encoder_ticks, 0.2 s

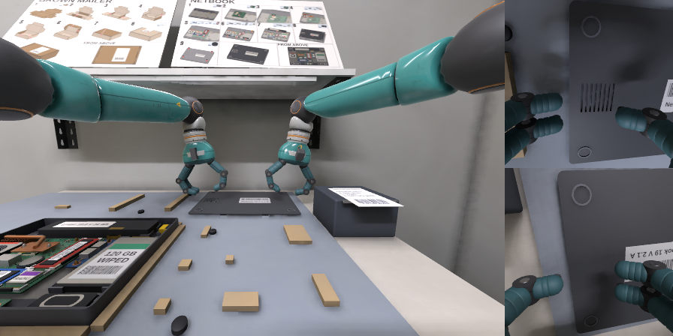R joints 110 39 -78 52 101 -80 -53, 659 -100 836, -1 17 -99, 2 99 17, 46, tips 0 -32 130, 12 31 130, -12 31 130. L joints 102 39 -58 51 -96 89 -58, 666 134 837, 0 -15 -99, -2 -99 15, 46, tips 0 32 130, 12 -31 130, -12 -31 130. Torso joints 391. Base. Head 0 8. Camera 189 0 976, 99 0 -14, 0 -100 0
3297,2492,1161,2635,3195,1133,1440,46,0,-32,130,12,31,130,-12,31,130,3206,2490,1383,2628,958,3064,1383,46,0,32,130,12,-31,130,-12,-31,130,391,0,0,2048,2047,2138

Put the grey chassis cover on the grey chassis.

3288,2483,1157,2632,3184,1146,1442,46,0,-32,130,12,31,131,-12,31,131,3201,2480,1377,2616,954,3059,1380,46,0,33,130,12,-32,131,-12,-31,130,391,0,0,2048,2047,2138
